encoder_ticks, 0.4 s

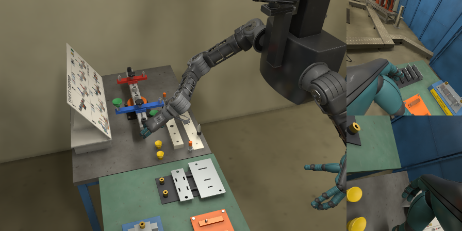R joints 50 25 -64 91 7 -81 26, 632 -138 138, 19 -52 -83, 94 33 0, 65, tips 15 7 124, 23 87 125, 7 87 126, -10 40 66. L joints -21 37 74 135 66 -97 76, 327 542 403, 63 -45 -62, -40 -89 24, 96, tips 15 12 123, 21 -106 124, 4 -106 125, -13 -107 122. Torso joints 407. Base. Camera 908 959 1202, -26 -71 -65, -93 36 -3
2614,2329,1318,3078,2132,1130,2347,65,15,7,124,23,87,125,7,87,126,-10,40,66,1805,2467,2890,3581,2804,949,2911,96,15,12,123,21,-106,124,4,-106,125,-13,-107,122,407,0,0,2048

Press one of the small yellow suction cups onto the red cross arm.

2583,2253,1251,3029,2064,1148,2400,65,15,7,124,23,87,125,6,87,126,-10,40,66,1804,2465,2889,3582,2803,951,2911,96,15,12,123,21,-106,124,4,-106,125,-13,-107,122,408,0,0,2048
